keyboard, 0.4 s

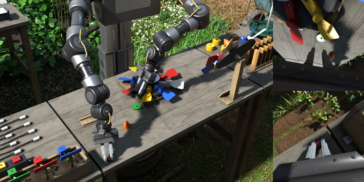R -123 1101 1005, 13 87 -48, -96 0 -26, 18. L 12 1017 1391, -38 89 -26, 55 0 -83, 25. Base. Camera 1119, 0 59 81, 100 0 0

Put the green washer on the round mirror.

R> x18 L> a7 f35 s12 i3 e9 l6 z39
